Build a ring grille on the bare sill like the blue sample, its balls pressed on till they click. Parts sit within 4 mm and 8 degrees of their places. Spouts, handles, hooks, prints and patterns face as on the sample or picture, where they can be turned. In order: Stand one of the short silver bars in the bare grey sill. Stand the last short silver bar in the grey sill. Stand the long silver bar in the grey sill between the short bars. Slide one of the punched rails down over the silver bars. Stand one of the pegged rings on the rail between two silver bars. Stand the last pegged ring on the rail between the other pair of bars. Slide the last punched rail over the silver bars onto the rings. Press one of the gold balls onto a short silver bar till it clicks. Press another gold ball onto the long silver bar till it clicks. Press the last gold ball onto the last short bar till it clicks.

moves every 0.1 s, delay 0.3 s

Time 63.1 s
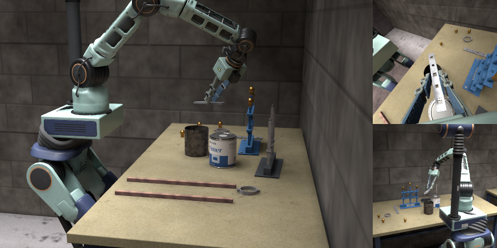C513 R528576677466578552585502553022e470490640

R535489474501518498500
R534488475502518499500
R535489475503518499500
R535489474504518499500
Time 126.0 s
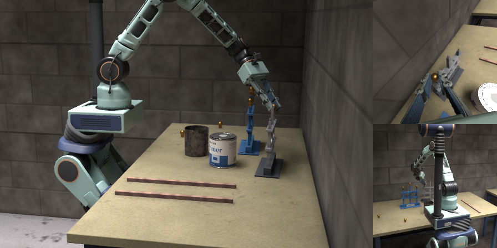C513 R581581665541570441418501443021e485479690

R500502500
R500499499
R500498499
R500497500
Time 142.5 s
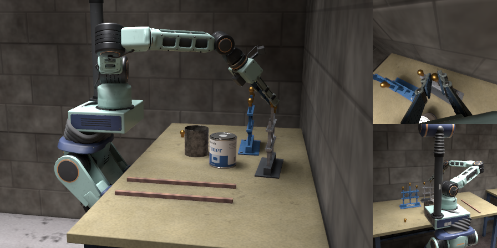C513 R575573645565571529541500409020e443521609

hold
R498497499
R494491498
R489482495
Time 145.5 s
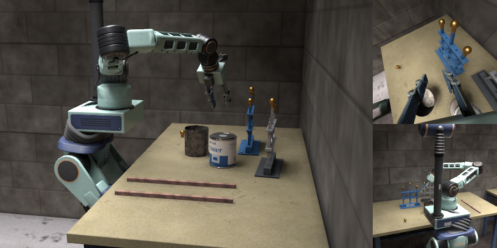C513 R533587696522584549592499460048e447523609

R472522544504482501500
R473522542505483501500
R473522542505484501500
R472522544506483500500
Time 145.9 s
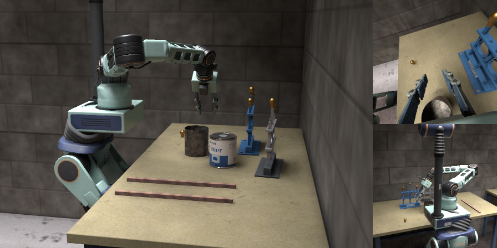C513 R523596713508583555598502483048e460530610

R473522542507484499500
R474522541508485500500
R476521539507486500500
R482521528505490499500
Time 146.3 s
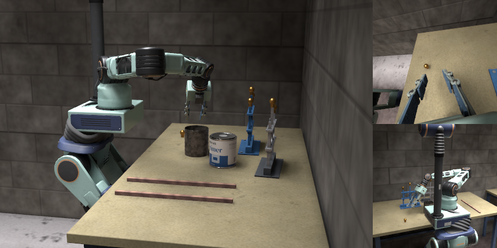C513 R510607735490578561599503513048e475540615

R490519515503494499500
R496512505
R500507502
hold
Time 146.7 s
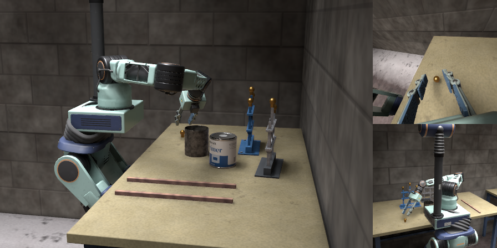C513 R500617751477572565594500533048e489552623

hold
hold
hold
hold
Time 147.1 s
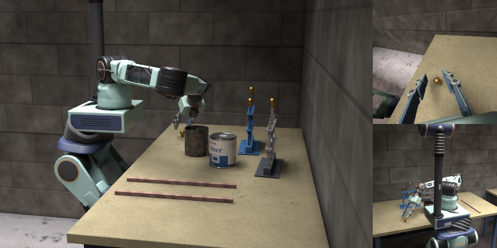C513 R499620753475571566594500535048e490555624

R500506499
R500513499
R500516500
R500516500
R500512500
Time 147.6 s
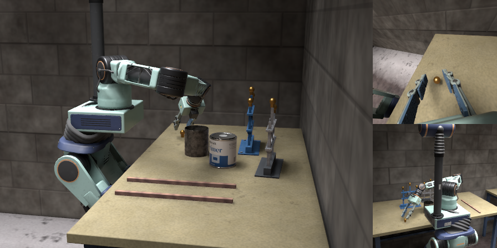C513 R499622752476571566594500535048e490555624

R500507500e499509500
R500503500500500500500e498507498
Re500500500
hold
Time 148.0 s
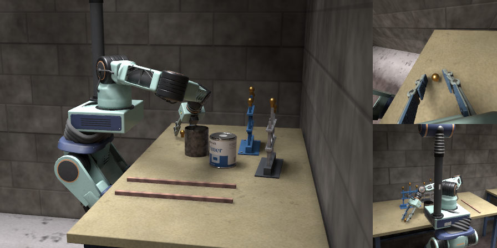C513 R499628752476571566594500535048e491559624

R500500500500500500460
R500500500500500500460
R500500500500500500460
R500500500500500500462
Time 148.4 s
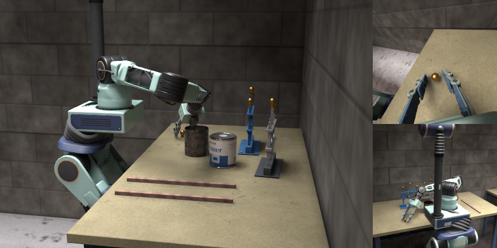C513 R499628752476571566594500535048e490560624

hold
hold
hold
hold
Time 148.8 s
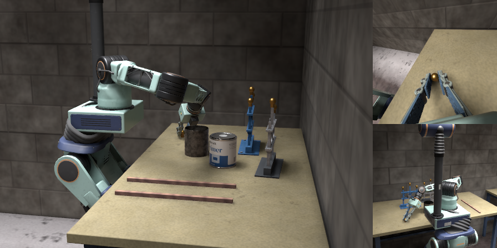C513 R499628752476571566594500535021e490560624

R500492500
R501482499
R503471495499502500500
R507463489498504500500
R513465477496508501500
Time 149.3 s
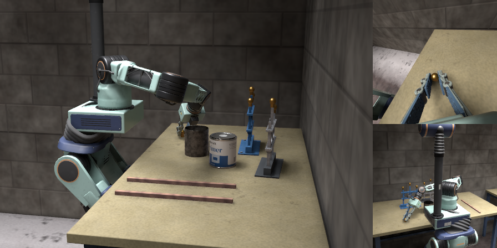C513 R499627752476571566594500535021e490559624

R520470466493512502500
R524473460493514502500
R525476458493515501500e465473483
R525478458493516500500e466475487
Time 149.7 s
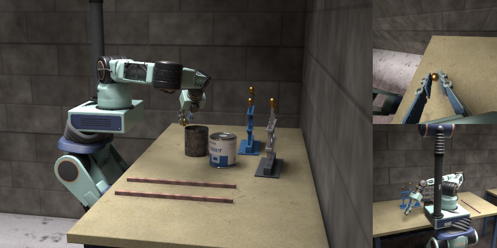C513 R501615749479573565595500531021e485548620

R527478457493517500500
R527479457494517500500
R526481457494517500500
R526481456495518499500
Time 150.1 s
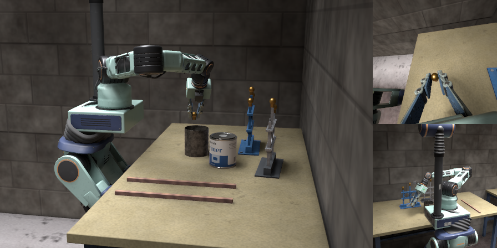C513 R511603731492579560600504508021e470535613

R526481456496518499500
R527482456497518499500
R527483456497518498500
R527483455498518497500
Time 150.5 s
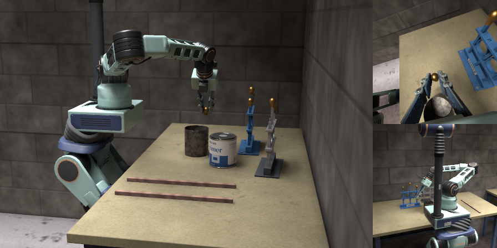C513 R524593709509585552598503478021e456525611

R527483455499518497500
R527484455499518497500
R527484455500519497500
R527485456501519496500
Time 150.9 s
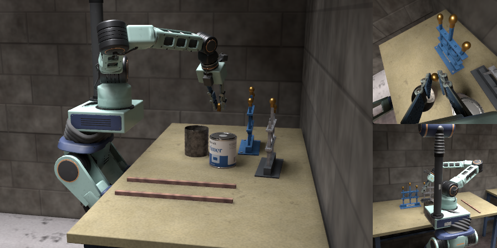C513 R535585689524586544588500452021e444519610

R527486455501518495500
R527487454502518495500
R527488454503518495500
R526490456504517494500
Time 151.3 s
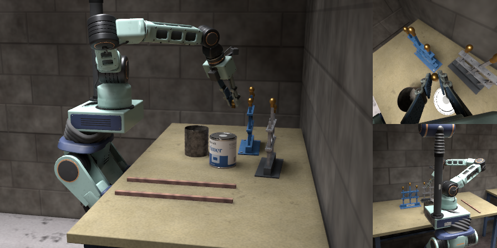C513 R545578672538585537574497432021e438515611

R526490455504517493500
R526492456505517493500
R526495458505516494500
R520504467504513495500
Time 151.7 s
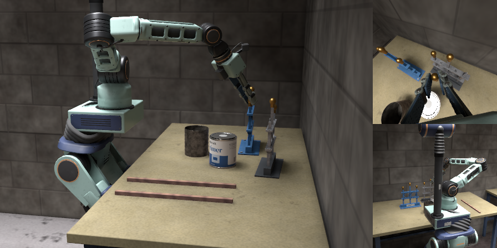C513 R559572649554579528550496413021e434514612

R512513479503508496500
R506514490501504498500
R502510497
R500506502
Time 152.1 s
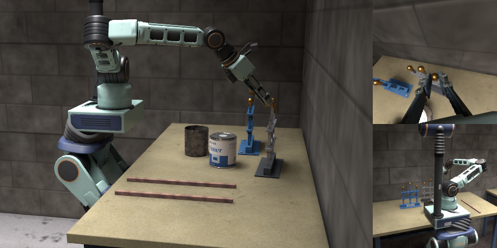C513 R569571631566572519528500404021e435516611

R499504501
hold
hold
R500500500
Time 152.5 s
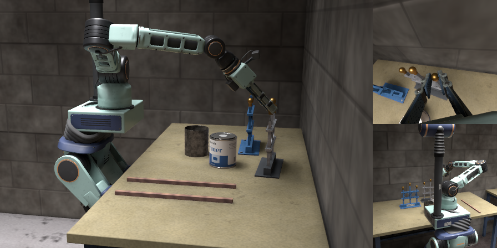C513 R571575629568571518525500403021e435518610

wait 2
R500503500
R500506501
R500507501
R500505500
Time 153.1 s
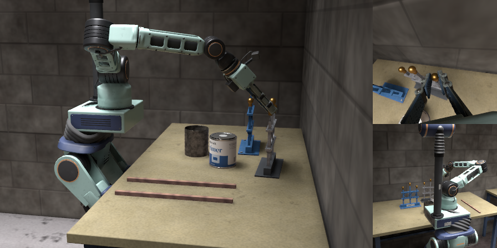C513 R570576629568571518525500403021e435518610

R500505500
R500505500
R500505500
R500505500
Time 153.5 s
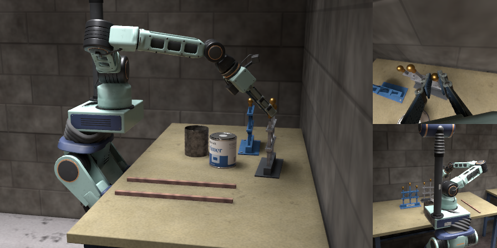C513 R570579629568571518525500403021e436519610

R500504500
hold
R500502500500500500500
hold
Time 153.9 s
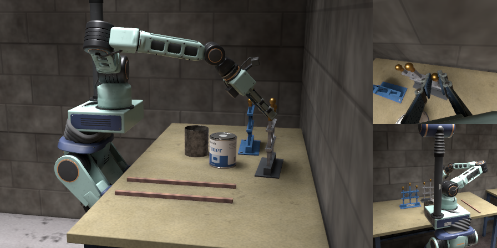C513 R571581629568571518525500403021e436520609

hold
R500501500
hold
R500504500
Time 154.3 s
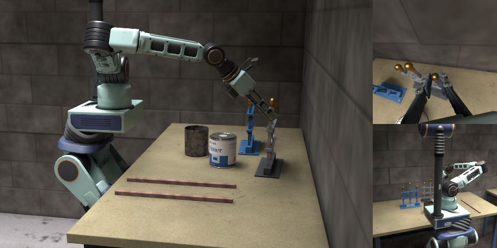C513 R570581629569571518525500403020e436520609

R500507500
R500509500
R500511500
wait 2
R500507500
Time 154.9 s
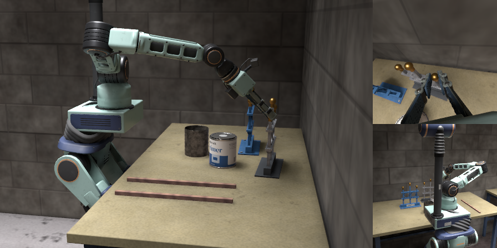C513 R571581629570570518525499403020e436520609

R500503500
R500501500
R500499500
hold
R500498500
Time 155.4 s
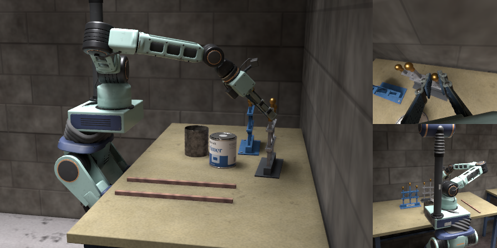C513 R571581629569570518525500403020e435520609

hold
hold
R500498500500500500528
hold
hold
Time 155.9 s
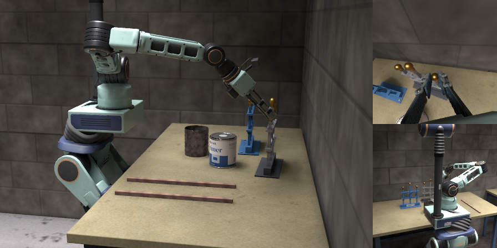C513 R571581629569571518525500403020e436520609

hold
hold
hold
R499499500
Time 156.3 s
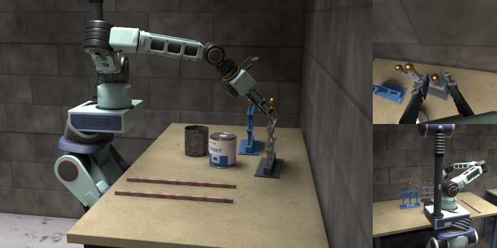C513 R571580629569571518525500403043e436520609

R497493499
R494485498
R490476498
R487469497
R485465496
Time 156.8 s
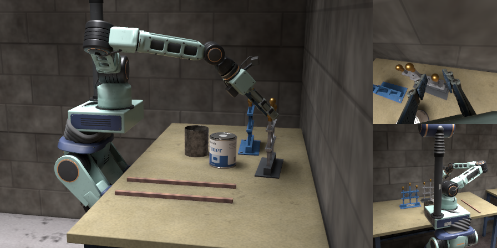C513 R570579629569571518525500403049e435519609

R486465496
R486465497500500500500
R487469497
R491477497
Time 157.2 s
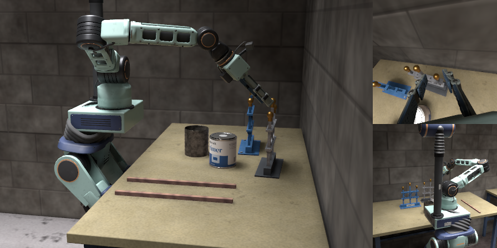C513 R564566627569571517525500403049e429515611

R495485498
R498494500
hold
hold
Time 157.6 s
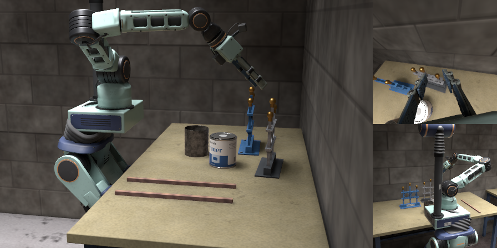C513 R559554626569571517525499403049e423512613

hold
R500500500
hold
hold
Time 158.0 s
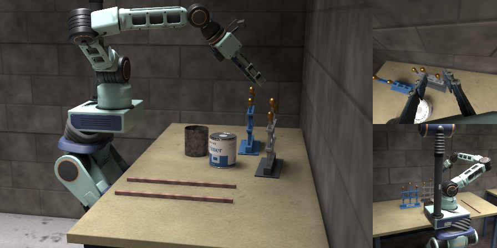C513 R558552626568571517525500403049e423511614

hold
hold
hold
hold
